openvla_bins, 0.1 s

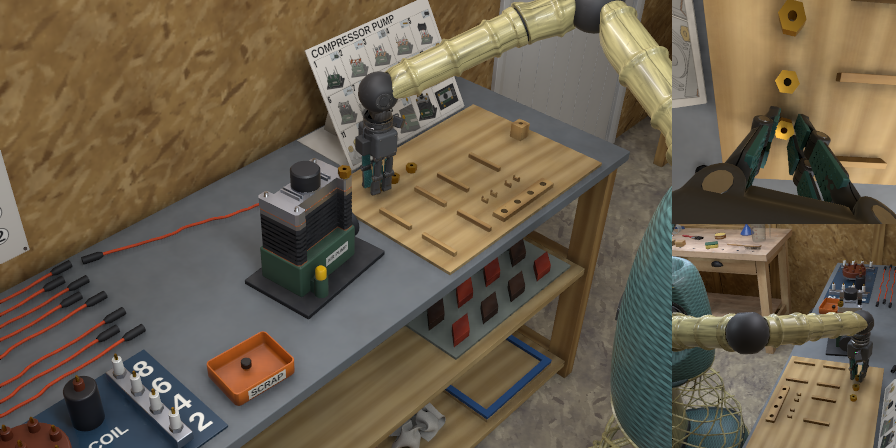R 93 -96 2001, 1 78 62, 51 53 -68, 22. Camera 1197, -1 -79 -62

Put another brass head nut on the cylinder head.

127 121 121 128 127 127 0
